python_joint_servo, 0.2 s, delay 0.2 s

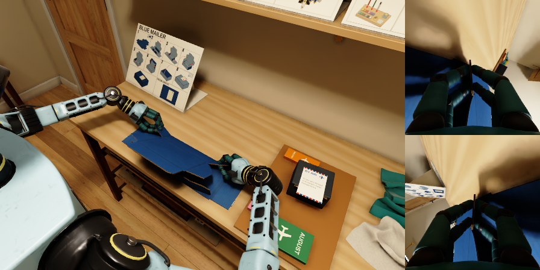R joints 32 46 -39 84 -76 54 -48, 555 -166 40, 30 79 -54, -47 -37 -80, 0, tips 19 -4 130, 19 9 131, -19 6 130, -19 -6 130. L joints 31 46 -38 84 -77 55 -47, 554 159 41, 30 -78 -55, 47 -38 79, 0, tips 18 3 130, 19 -9 131, -19 -6 130, -19 6 130. Torso joints 659. Base. Camera 70 -401 743, 57 40 -72, 59 -81 2
right.servo_j([0.564, 0.807, -0.684, 1.468, -1.329, 0.950, -0.832])
right.gripper.move(0.000)
right.move_thumb(0.019, -0.004, 0.130)
right.move_index(0.019, 0.009, 0.131)
right.move_middle(-0.019, 0.006, 0.130)
right.move_ring(-0.019, -0.006, 0.130)
left.servo_j([0.548, 0.803, -0.664, 1.469, -1.341, 0.958, -0.829])
left.gripper.move(0.000)
left.move_thumb(0.018, 0.003, 0.130)
left.move_index(0.019, -0.009, 0.131)
left.move_middle(-0.019, -0.006, 0.130)
left.move_ring(-0.019, 0.006, 0.130)
torso.move(0.659)
base.move(0.000, 0.000, 0.000)

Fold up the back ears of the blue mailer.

right.servo_j([0.558, 0.813, -0.685, 1.479, -1.336, 0.938, -0.825])
right.move_thumb(0.018, 0.021, 0.113)
right.move_index(0.019, -0.031, 0.099)
right.move_middle(-0.019, -0.029, 0.102)
right.move_ring(-0.019, 0.030, 0.104)
left.servo_j([0.546, 0.810, -0.666, 1.484, -1.351, 0.946, -0.813])
left.move_thumb(0.018, -0.020, 0.115)
left.move_index(0.019, 0.030, 0.100)
left.move_middle(-0.019, 0.028, 0.102)
left.move_ring(-0.019, -0.028, 0.106)
base.move(0.027, 0.071, -0.005)
